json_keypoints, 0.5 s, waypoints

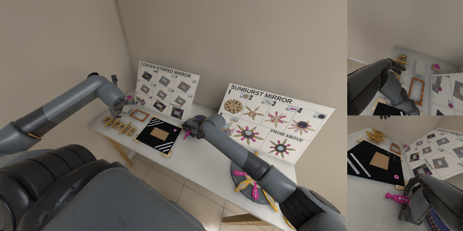R 514 189 3, -6 10 -99, 36 93 8, 9, tips 17 27 108, 25 62 109, 6 44 72, -13 40 64. L 375 509 164, 70 7 -71, 53 -72 45, 96, tips 17 13 122, 29 -106 123, 6 -107 125, -18 -107 121. Base. Camera 117 43 612, 57 36 -74, 54 -84 0
{"right": {"points": [520.7, 176.2, 121.8, 508.8, 174.9, 1.5, 519.3, 202.2, 3.8], "thumb": [17.4, 27.1, 107.6], "index": [25.4, 62.3, 108.7], "middle": [5.6, 43.7, 72.5], "ring": [-13.2, 40.2, 64.3]}, "left": {"points": [290.5, 501.1, 249.2, 405.5, 467.8, 190.6, 344.3, 551.2, 138.1], "thumb": [16.9, 12.7, 122.0], "index": [29.1, -106.0, 123.5], "middle": [5.6, -106.9, 124.6], "ring": [-18.0, -107.0, 121.0]}, "base": [0.0, 0.0, 0.000]}

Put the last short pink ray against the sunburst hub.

{"right": {"points": [520.8, 176.3, 136.0, 509.7, 177.0, 15.9, 518.6, 200.2, 17.8], "thumb": [18.2, 30.3, 106.7], "index": [25.3, 58.2, 108.0], "middle": [5.6, 43.7, 66.8], "ring": [-13.2, 41.3, 59.6]}, "left": {"thumb": [16.8, 12.6, 122.0], "index": [29.1, -105.9, 123.5]}, "base": [0.0, -0.1, 0.000]}
